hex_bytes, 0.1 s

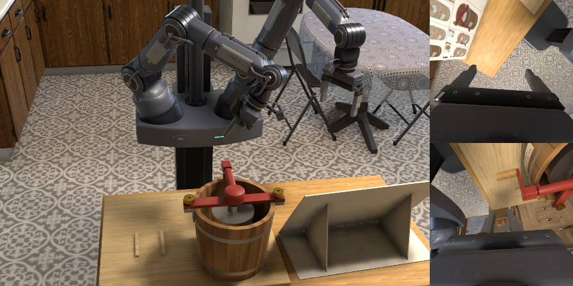R 50 750 1247, -54 84 -4, 0 -5 -100, 28. L 394 699 1362, 0 100 1, -62 0 79, 110. Base. Camera 1045, 1 53 85, 100 -2 0

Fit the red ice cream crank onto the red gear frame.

6CF7917F08518E18FB610800800800800800800000800800800
